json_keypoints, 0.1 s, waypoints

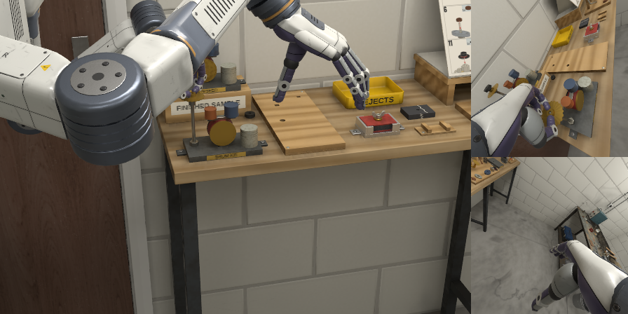R 622 -64 342, 0 0 -100, 100 0 0, 96, tips 15 -12 123, 21 106 124, 4 106 125, -13 107 122, -28 104 102. L 350 420 134, 0 0 -100, -46 -89 0, 4, tips 18 -33 107, 18 -59 108, 7 -45 65, -10 -42 57, -22 -41 52. Base. Camera 594 -1068 757, -9 88 -46, 100 9 -2
{"right": {"points": [621.9, -64.1, 462.5, 563.9, -64.1, 342.5, 679.9, -64.1, 342.4], "thumb": [15.0, -12.0, 123.1], "index": [21.1, 105.6, 124.2], "middle": [4.0, 106.3, 125.3], "ring": [-12.5, 106.7, 121.6], "little": [-28.1, 104.4, 102.2]}, "left": {"points": [350.4, 419.9, 253.7, 344.6, 408.7, 133.7, 355.9, 430.4, 133.6], "thumb": [17.5, -32.5, 106.6], "index": [18.1, -59.3, 108.0], "middle": [6.5, -44.6, 64.6], "ring": [-10.0, -41.8, 57.4], "little": [-21.8, -41.1, 52.1]}, "base": [0.0, 0.0, 0.000]}

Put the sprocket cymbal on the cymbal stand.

{"right": {"points": [621.7, -64.0, 462.5, 563.6, -63.9, 342.5, 679.6, -64.0, 342.5], "thumb": [14.9, -12.0, 123.1]}, "left": {"points": [350.2, 419.8, 245.7, 345.6, 410.7, 125.7, 354.9, 428.4, 125.7], "thumb": [17.6, -35.5, 104.4], "index": [18.6, -55.4, 106.2], "ring": [-10.4, -41.3, 57.6], "little": [-21.4, -41.1, 52.0]}}
